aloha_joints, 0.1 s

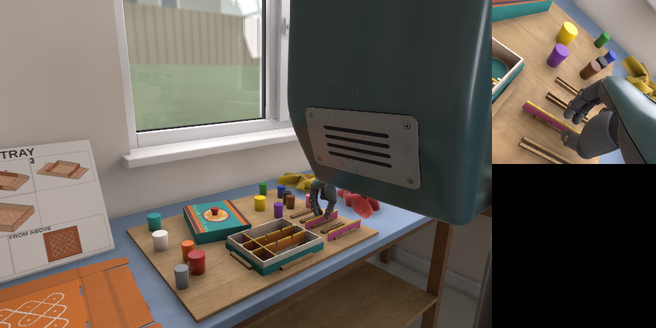R joints 25 82 -62 114 26 -35 65, 435 -338 46, 1 1 -100, 100 0 1, 14, tips 15 32 124, 24 61 126, 7 61 126, -10 40 66, -21 39 60. Torso joints 703. Base. Camera -124 330 422, 78 -56 -26, -58 -81 -1
[0.436, 1.427, -1.091, 1.989, 0.452, -0.612, 1.126, 0.14, 0.015, 0.032, 0.124, 0.024, 0.061, 0.126, 0.007, 0.061, 0.126, -0.010, 0.040, 0.066, -0.021, 0.039, 0.060, 0.703, 0.000, 0.000, 0.000]

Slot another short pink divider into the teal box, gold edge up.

[0.422, 1.405, -1.094, 1.964, 0.422, -0.602, 1.140, 0.14, 0.015, 0.032, 0.125, 0.024, 0.061, 0.126, 0.007, 0.061, 0.126, -0.010, 0.040, 0.066, -0.021, 0.039, 0.059, 0.703, 0.000, 0.000, 0.000]
